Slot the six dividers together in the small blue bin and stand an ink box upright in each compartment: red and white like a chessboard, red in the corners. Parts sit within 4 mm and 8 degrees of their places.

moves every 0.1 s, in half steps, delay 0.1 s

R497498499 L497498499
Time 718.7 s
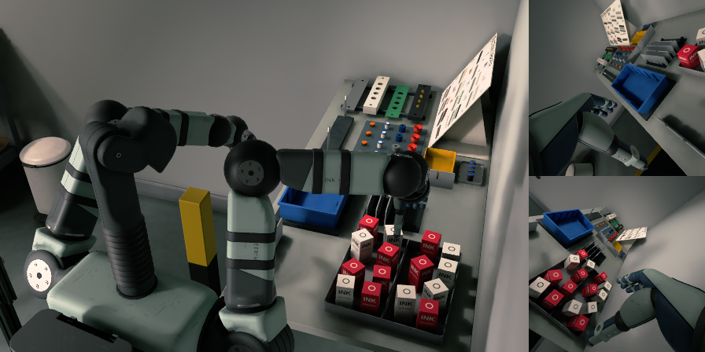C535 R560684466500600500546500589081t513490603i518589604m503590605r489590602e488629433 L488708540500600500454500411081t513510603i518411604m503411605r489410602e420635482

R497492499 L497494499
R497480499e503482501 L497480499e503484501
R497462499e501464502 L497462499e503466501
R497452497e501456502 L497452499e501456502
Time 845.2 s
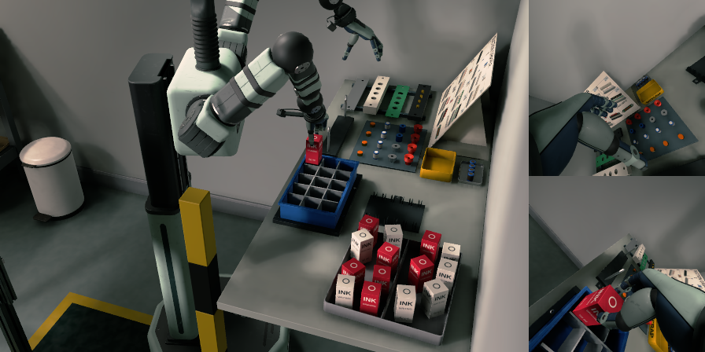C535 R530732617500600500537500593023t513514605i513563606m505538553r492535548e509632547 L565682650500600500401500511081t513510603i518411604m503411605r489410602e487623695

R502508499
R499510498
R497508499t501513498i501487498
R496504499t502521496i502480495
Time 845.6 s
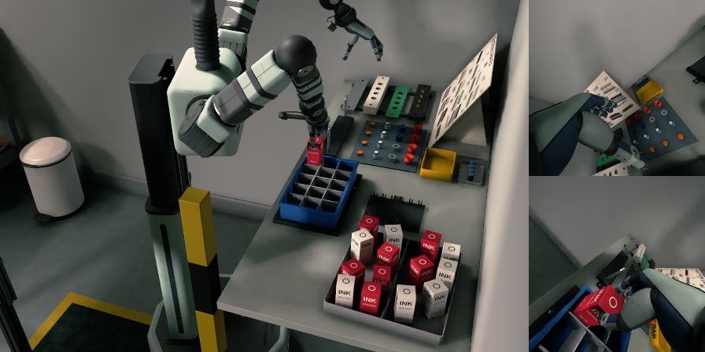C535 R531734618499600501537500593023t512514604i513562605m505537554r492535548e510634548 L566682650500600500401500511081t513510603i518411604m503411605r489410602e487623695

Rt503528492i504473491r500500499
Rt503527493i504475492m500501499
Rt503524494i503477493r500501499
R497502499t502521495i500479494
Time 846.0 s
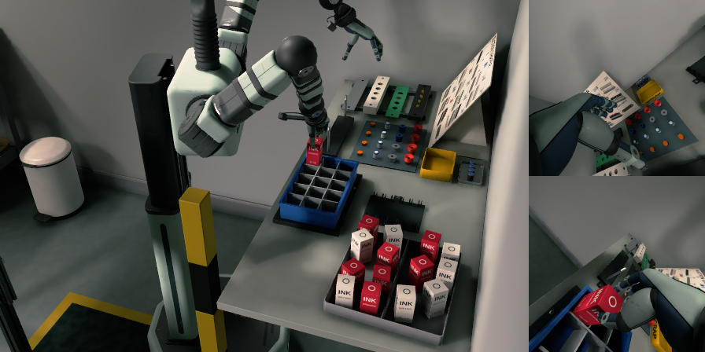C535 R531734618499600501537500593022t512516604i515562606m505538554r492535548e511634548 L565682650500600500401500511081t513510603i518411604m503411605r489410602e487623695

R497516499t503520495i500480494m500500499
R497530499500498500500t503518496i501482495r500500499
R498538501t503516497i502485497
R498540501t501514497i501487497
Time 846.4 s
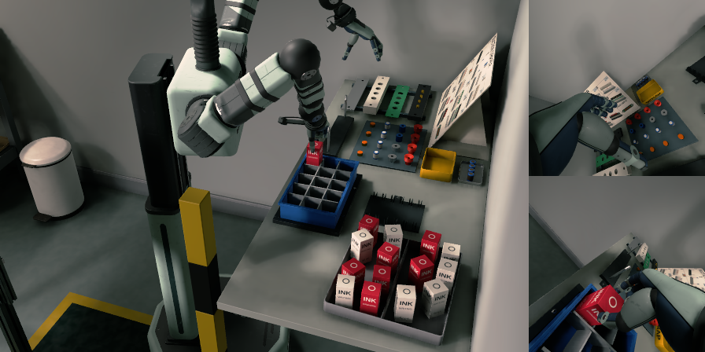C535 R530739618499600500536500593022t513515605i513562605m505538553r492536547e513637549 L565682650500600500401500511081t513510603i518411604m503411605r489410602e487623695

R496534499502500499500t501512498i501488498
R496524499
R497518499
R497516499t501513498i502487497
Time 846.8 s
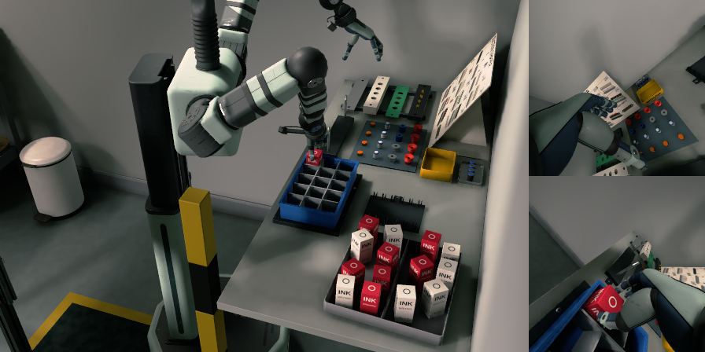C535 R530746618499600501536499593023t513515605i512562605m505538553r492536547e517642551 L565682650500600500401500511081t513510603i518411604m503411605r489410602e487623695

R497510499
hold
Rt500516497i501486497
Rt501519496i502484496
Rt500515497i501487497
Rt500505499i500496499
Rt500499500i500501500
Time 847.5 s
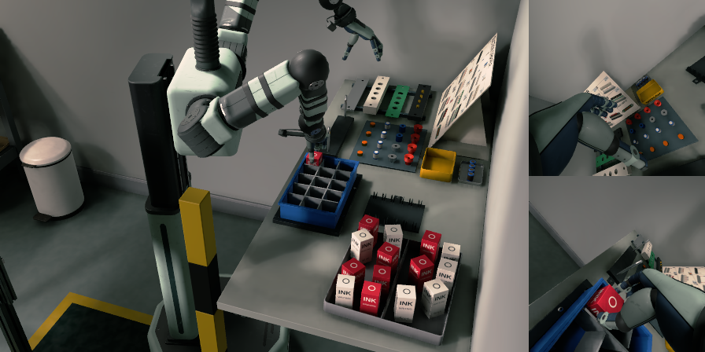C535 R530748618499600501536499593023t513515604i513562605m505538553r492536546e518644551 L565682650500600500401500511081t513510603i518411604m503411605r489410602e487623695

hold
Rt500499500
Rt500499500i500501500
Rt500498500i500502500
hold
R497496499
R497476499t500501500m500499504r500499504
R500454494m500500505
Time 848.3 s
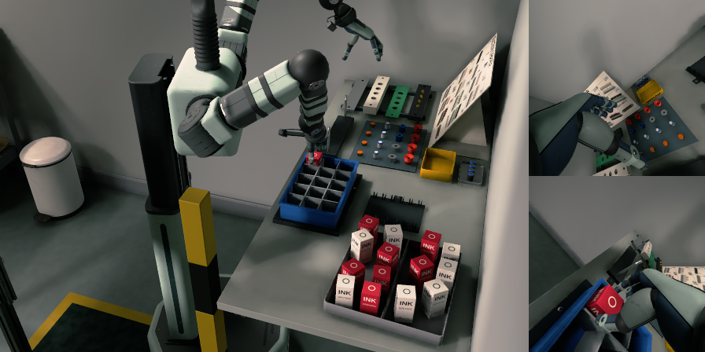C535 R530748618499600501536499593028t513511605i513565605m505538553r492536546e518644551 L565682650500600500401500511081t513510603i518411604m503411605r489410602e487623695

R505448477500504500500m500500505r500499504
R514454458500508500500m500500505r500499505
R528472430500512500500m500500504
R538488408500516500500m500499504r500499504
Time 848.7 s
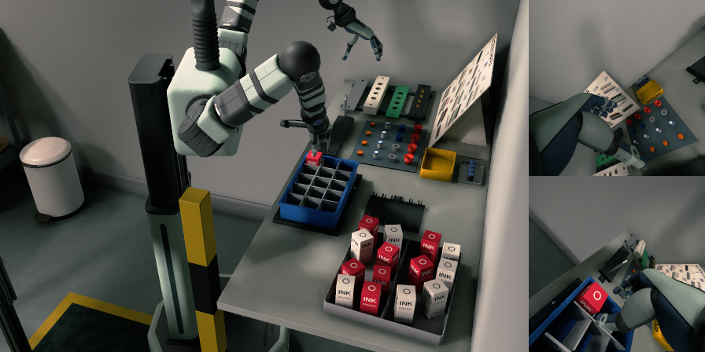C535 R533737612500600501540499592026t513512605i513565605m505537559r492534552e513637545 L565682650500600500401500511081t513510603i518411604m503411605r489410602e487623695

R541496399500518500500
R542498396500518500500
R541498399498518501500
R542498401497518499500
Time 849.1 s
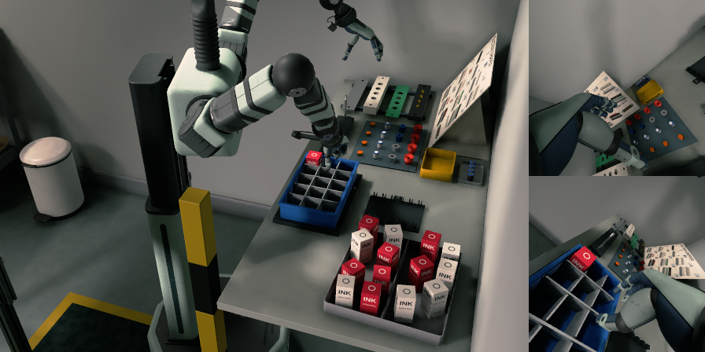C535 R542737590499600501551499586026t513512605i513565605m505536562r492534555e508636529 L566682650499600500401499511081t513510603i518411604m503411605r489410602e487623695

R542498401499518498500e472514433
R541498399500518500500e473516435
R541498399500520500500e473514448
R543498398500520500500e475514455
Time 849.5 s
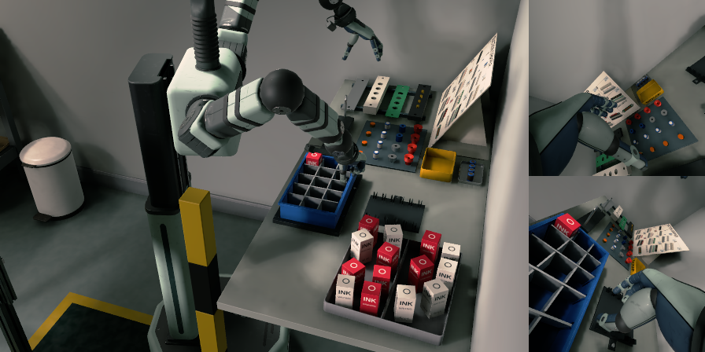C535 R550737571500600501561499579026t513512605i513565605m505536562r492534555e501638514 L565682650500600500401500511081t513510603i518411604m503411605r489410602e487622695

R542498401498518501500e477516461
R542498401498518501500
R542498401499518498500
R542498401499518498500
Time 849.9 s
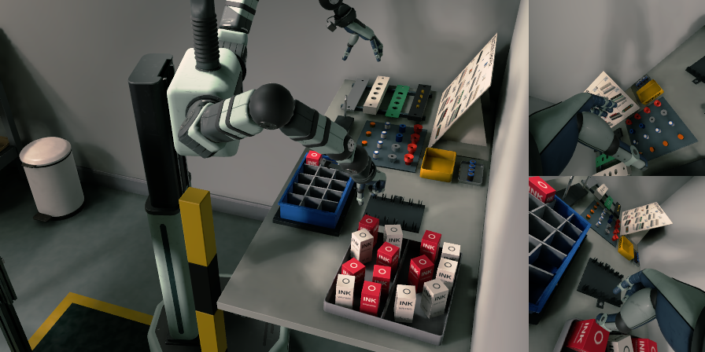C535 R560737546499600501573500569026t513512605i513565605m505536562r492534555e496642505 L565682650500600500401500511081t513510603i518411604m503411605r489410602e487623695

R542498401500520500500
R542498401500520500500
R542498401498518501500
R542498401498518501500
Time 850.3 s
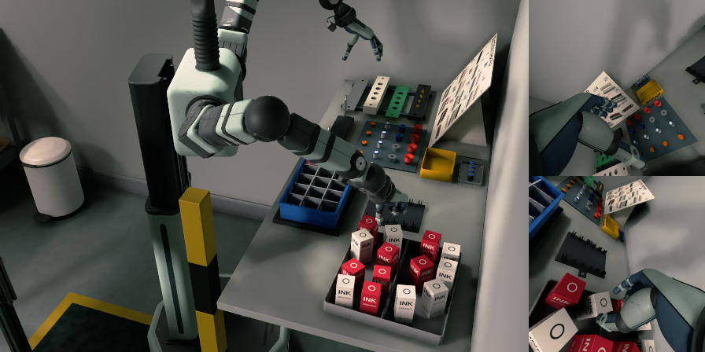C535 R569737524500600501582500558026t513512605i513565605m505536562r492534555e493645500 L565682650500600500401500511081t513510603i518411604m503411605r489410602e487623695

R542498402499518498500
R542498402499518498500
R542498401500520500500
R540498401500520500500
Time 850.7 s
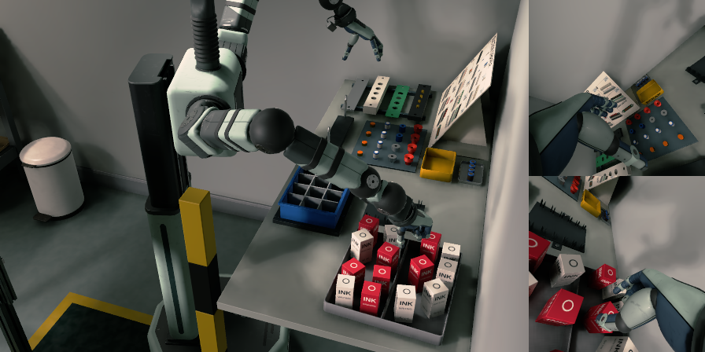C535 R578737502500600500589500546026t513512605i513565605m505536562r492534555e496651498 L565682650500600500401500511081t513510603i518411604m503411605r489410602e487623695

R539500406499518498500
R538504414499516498500
R527514439500512500500
R514522464499508498500
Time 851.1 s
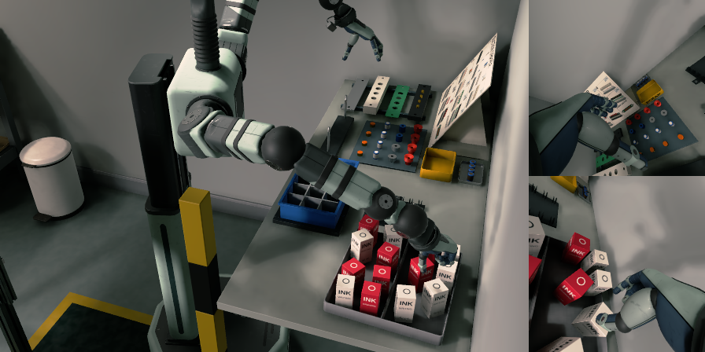C535 R586738482500600501594500535026t513512605i513565605m505536562r492534555e501661497 L565682650500600500401500511081t513510603i518411604m503411605r489410602e487623695

R504516486
R499504496
hold
hold
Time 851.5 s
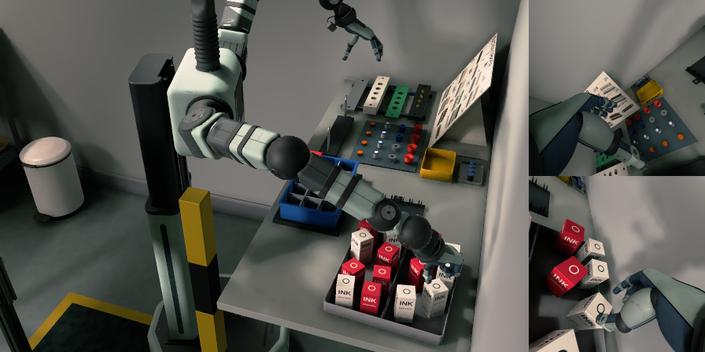C535 R588741479500600500594500533026t513512605i513565605m505536562r492534555e503667497 L565682650500600500401500511081t513510603i518411604m503411605r489410602e487623695

hold
hold
R497498505
R498496507
hold
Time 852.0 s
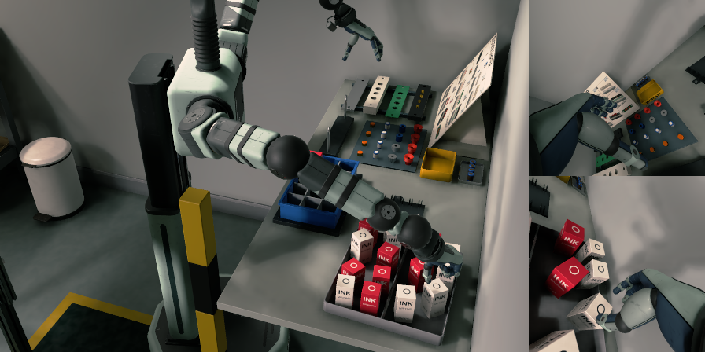C535 R588741479500600500594499533026t513512605i513565605m505536562r492534555e503667497 L565682650500600500401500511081t513510603i518411604m503411605r489410602e487623695

hold
hold
R494514496t499497500i500504500
R491528492
R491534492
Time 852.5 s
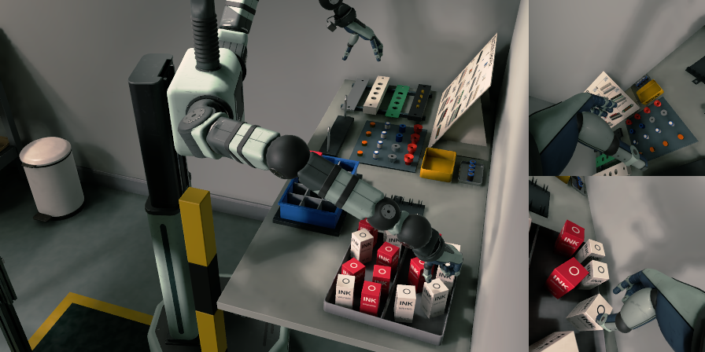C535 R587742479500600500594500533027t513512605i513566605m505536562r492534555e504668497 L565682650500600500401500511081t513510603i518411604m503411605r489410602e487623695

R495532497
R497520503
hold
hold
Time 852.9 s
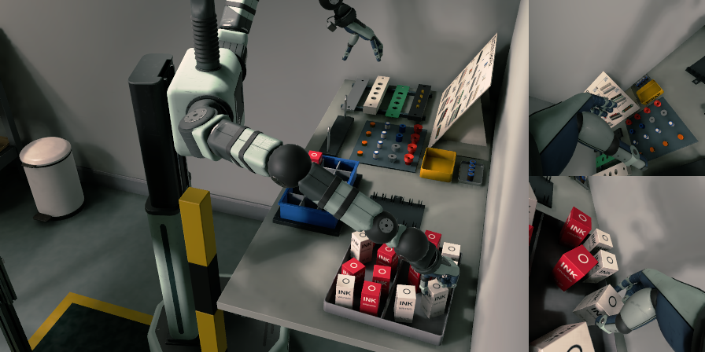C535 R587748478500600500594499533031t513510605i513569605m505536562r492534555e504672497 L565682650500600500401500511081t513510603i518411604m503411605r489410602e487623695

hold
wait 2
Rt500504500i500496500
Rt500506500i500495500
Ri500495500
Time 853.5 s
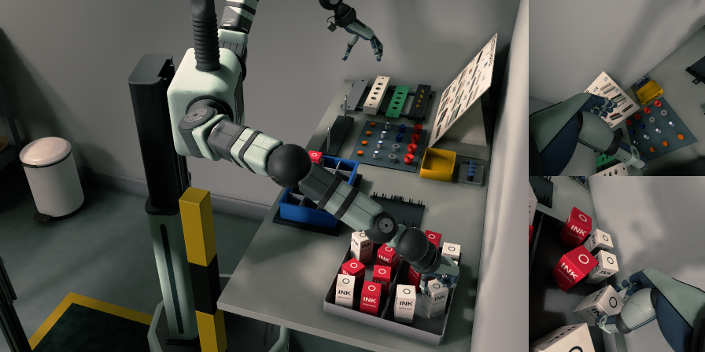C535 R587748478501600500594499533029t513511605i513568605m505536562r492534555e504672497 L565682650500600500401500511081t513510603i518411604m503411605r489410602e487623695

Rt500505500i500495500
Rt500501500i500499500
Rt501516497i501484497m500500499r500500499
Rt503531490i504470490m500500497r500500497
Rt505540483i506462483
Rt504535486i505466486m500500497
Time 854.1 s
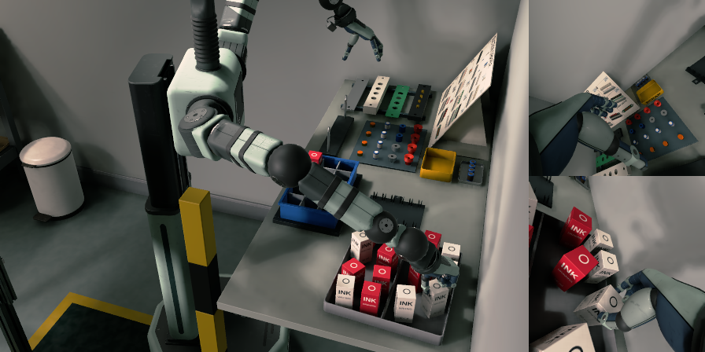C535 R587748478500600500594500533021t513516604i513563605m505536561r492534554e504672497 L565682650500600500401500511081t513510603i518411604m503411605r489410602e487623695

Rt503533488i503467487m500500497r500500498
Rt502528491i503472490r500500498
Rt501521494i503478494m500500497r500500498
Rt501516497i503484497r500500498
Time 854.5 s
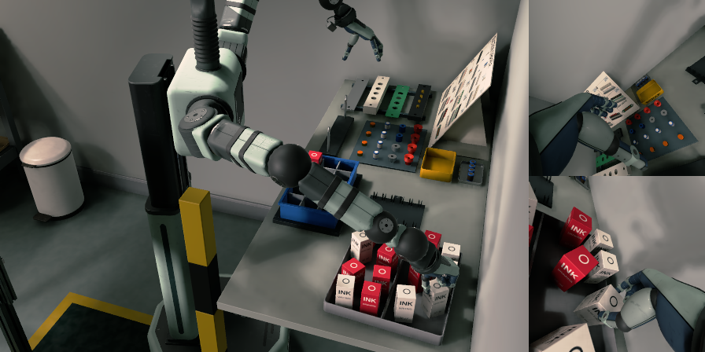C535 R587748478501600500594499533020t513517604i512563605m505536557r492534551e504672497 L565682650500600500401500511081t513510603i518411604m503411605r489410602e487623695

Rt500511498i502488498m500500497r500500498
R498484501t500509499i502491499r500501498
R499462503t500507499i501493499m500501498
R497434505t500508499i501492499
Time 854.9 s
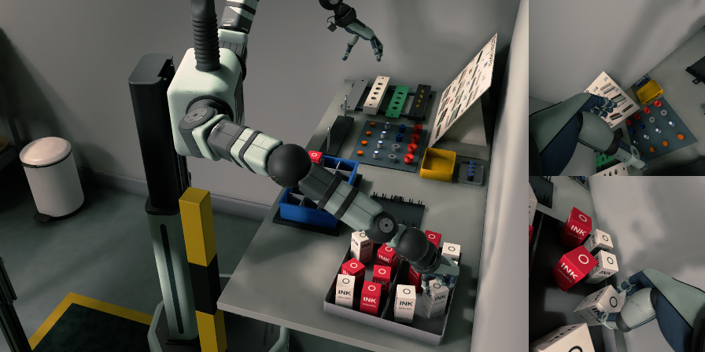C535 R587748478500600500594500533022t513515605i512563605m505536554r492534549e504671497 L565682650500600500401500511081t513510603i518411604m503411605r489410602e487623695

R497410505t500512498i501488498r500501499
R496396506t501517496i502484496
R492392513498498501500t501519496i502482496
R480412536498492501500r500501499
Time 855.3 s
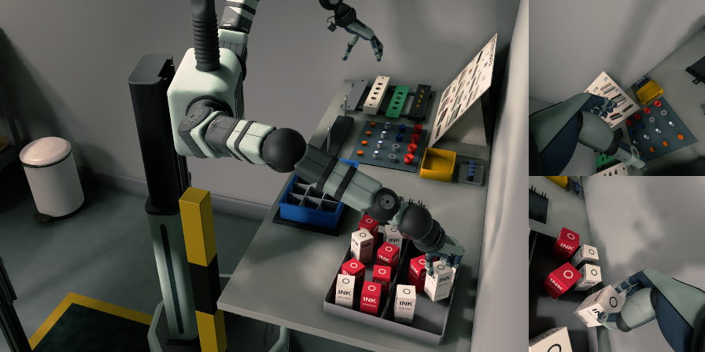C535 R587734478501600500595499533022t512515605i512563605m505537553r492535548e501661498 L565682650500600500401500511081t513510603i518411604m503411605r489410602e487623695

R465450568500486500500e463442501
R453480589501482502500m500501499e458450499
R449492596498482501500
R450498598498482501500t501517496i502483496
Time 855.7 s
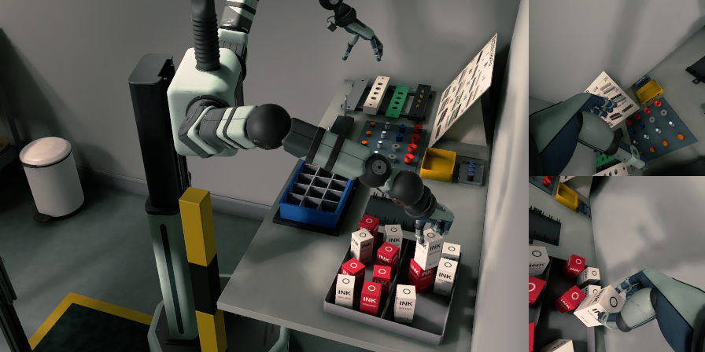C535 R581719491501600500591499541022t512516605i512563605m505538553r492536547e493648498 L565682650500600500401500511081t513510603i518411604m503411605r489410602e487623695

R450498600500480500500
R450500598501480502500i502484497
R450498598501480502500
R450498598500480500500t501516497
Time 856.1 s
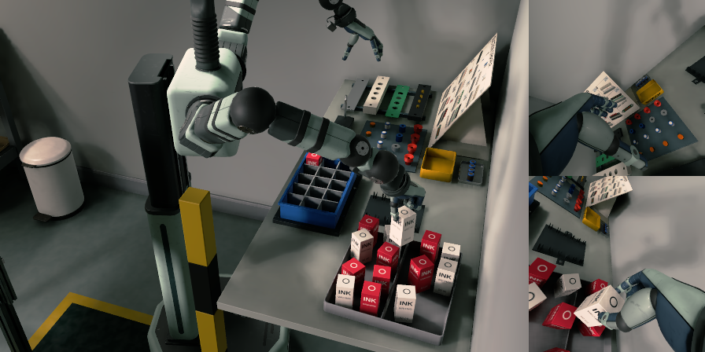C535 R571719512500600500585500553022t512516604i512563605m505538552r492536547e486639500 L565682650500600500401499511081t513510603i518411604m503411605r489410602e487623695

R449500596500482500500i502484497
R449500596500482500500t501514498i502485497e493484511
R449500596500482500500i502486497
R450498598501480502500t502513498i502487498
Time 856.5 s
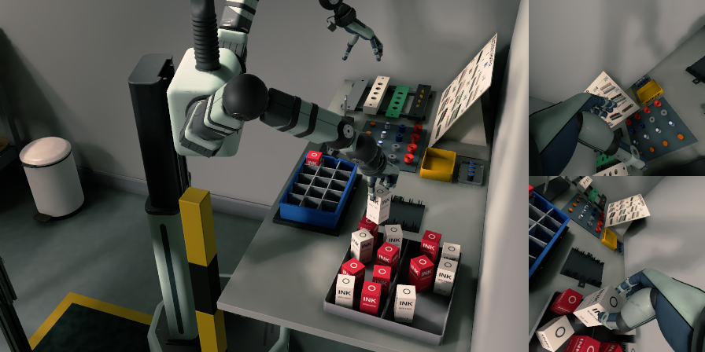C535 R562719531500600499578500563022t512516604i512563606m505538552r492536547e483634503 L565682650500600500401500511081t513510603i518411604m503411605r489410602e487623695

R450500598501480502500t501512498i501488498
R450500598500480500500t501511498i501489498
R450500598500480500500t501510498i501490498
R449500596502482499500t501509498i501491498
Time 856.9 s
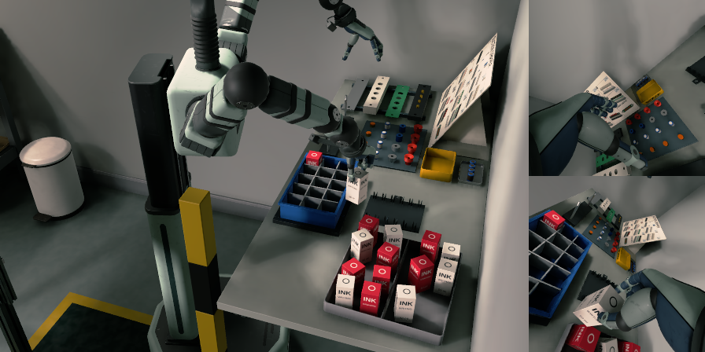C535 R550719555500600499566500575023t512515605i512563606m505538552r492536547e484630508 L565682650500600500401500511081t513510603i518411604m503411605r489410602e487622695

R449500596502482499500
R449500596500480500500t501513498i501488498
R449500596501480502500t501519496i502482496m500499501
R450500598501482502500t502524494i503477494
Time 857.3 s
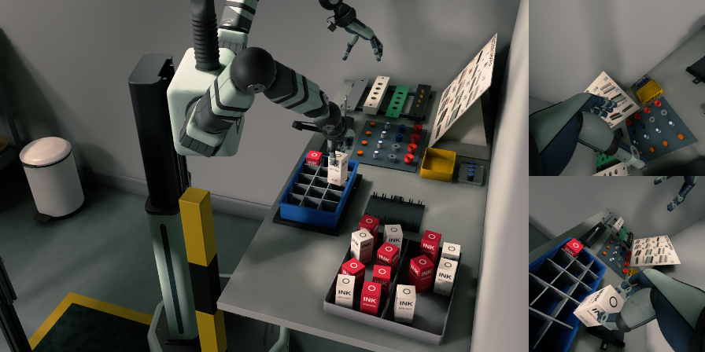C535 R540719576500600500555500584023t512515604i512563605m505538552r492536547e488626517 L565682650500600500401500511081t513510603i518411604m503411605r489410602e487622695

R451500596500482500500t502523494i503478494
R450504594500482500500t502521495i503479495
R451512589502482499500t501519495i502481495m500500499e533502563
R463526569502486499500t501518496i502483496
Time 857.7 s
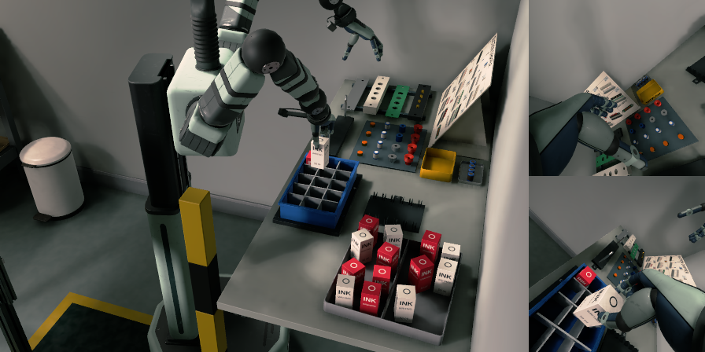C535 R531720594500600499545501590022t512516604i513562605m505537553r492536547e493623532 L565682650500600500401500511081t513510603i518411604m503411605r489410602e487622695

R481544533t501516497i502484497
R494546508t501515497i502486497
R497532497t501514497
R497514497500498500500t501513498i501487497
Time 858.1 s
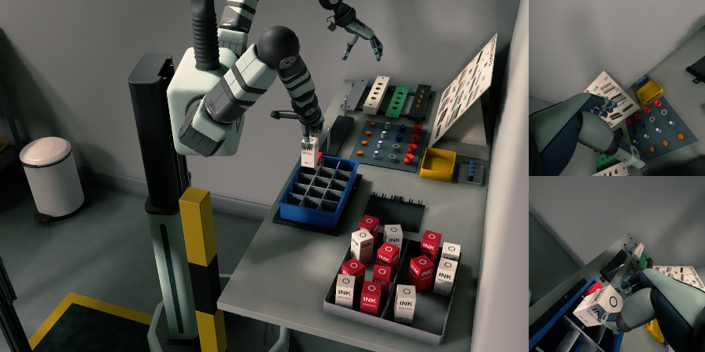C535 R526728607500600499538501593022t512516604i513563606m505537552r492536547e502626541 L565682650500600500401500511081t513510603i518411604m503411605r489410602e487622695

hold
hold
Rt501516497i501486497
Rt501517497i501485497
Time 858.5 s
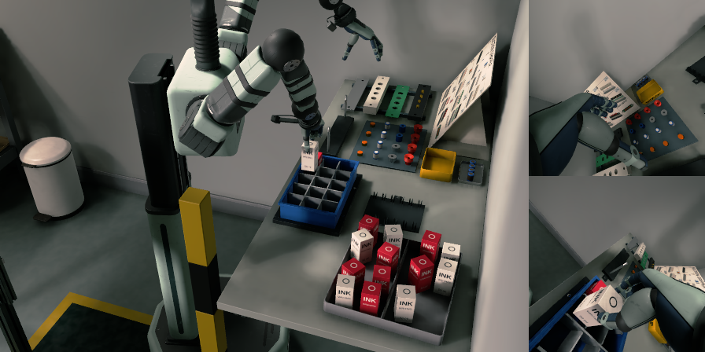C535 R525730607500600499537501593022t512515605i513562605m505537552r492536547e503627541 L565682650500600500401500511081t513510603i518411604m503411605r489410602e487622695

hold
hold
R498500494t501515497
Rt501514497i502486497
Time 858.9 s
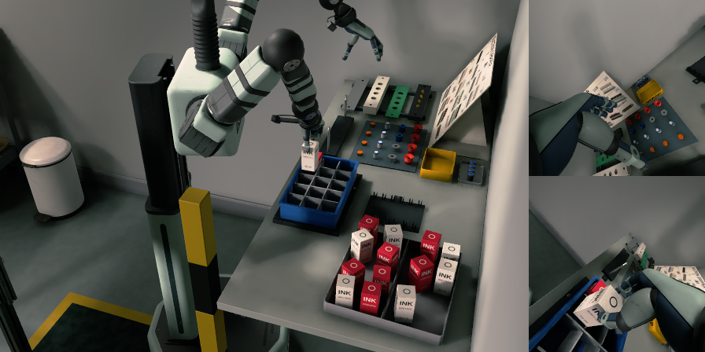C535 R526730607500600499537501593022t512516605i512563605m505537552r492536547e503628541 L565682650500600500401500511081t513510603i518411604m503411605r489410602e487622695

Rt501512498i502487498
Ri502488498
hold
R497498499502500499500t501511498
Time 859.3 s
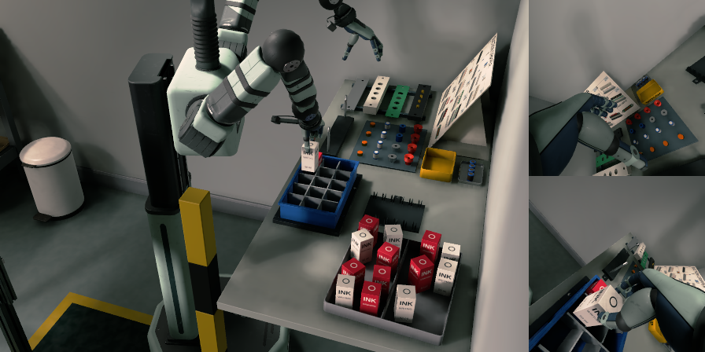C535 R526730606500600499537501593022t512515605i512563606m505537552r492536547e503628541 L565682650500600500401500511081t513510603i518411604m503411605r489410602e487622695

R497502499504500499500i501488498
R496508499504500499500
R496510499504502501500
R497510499t501513498
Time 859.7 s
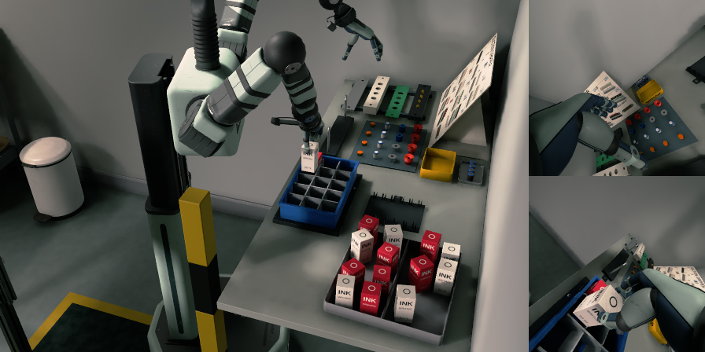C535 R525731606500600501537499593022t512515605i512563606m505537552r492536547e504629540 L565682650500600500401500511081t513510603i518411604m503411605r489410602e487622695

R497510499502500499500
R498508501
R496506499
R497502499
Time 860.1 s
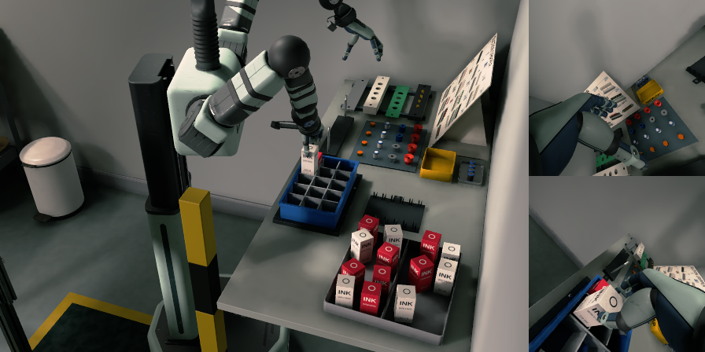C535 R525734606500600503537497593022t513516605i512563606m505537552r492536547e506631540 L565682650500600500401500511081t513510603i518411604m503411605r489410602e487622695

Rt500511498
hold
hold
R497508499
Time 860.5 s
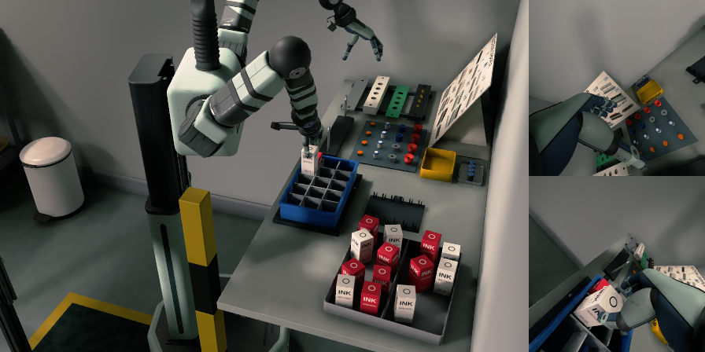C535 R525734606500600503537497593022t512515605i512563606m505537552r492536547e507631540 L565682650500600500401500511081t513510603i518411604m503411605r489410602e487622695

R495524497504500499500
R494536496506500498500
R494542494506500498500
R496536495
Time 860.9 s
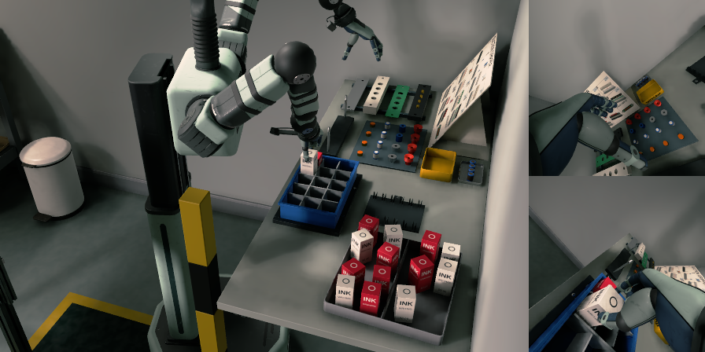C535 R525739606501600505537495593022t512515605i512563606m505537552r492536547e511635539 L565682650500600500401500511081t513510603i518411604m503411605r489410602e487622695

R497526497503500497500
R496520501
R496518499500500500500
R497512499
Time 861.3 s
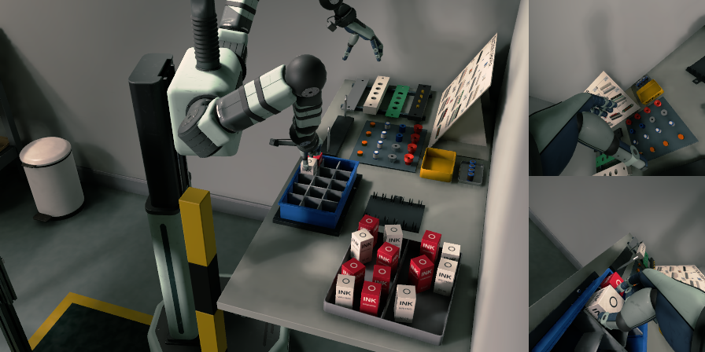C535 R525746606502600507537493593022t512515605i512563606m505537552r492536547e515642539 L565682650500600500401500511081t513510603i518411604m503411605r489410602e487622695

hold
hold
hold
hold
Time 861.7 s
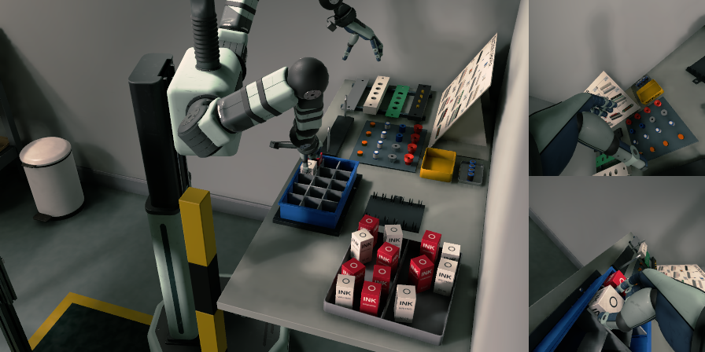C535 R525748606502600507537493593022t512515605i512563606m505537552r492536547e516644539 L565682650500600500401500511081t513510603i518411604m503411605r489410602e487622695

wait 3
Rt500508499i501492499
Rt500502500i500498500
Rt500499500i500501500
hold
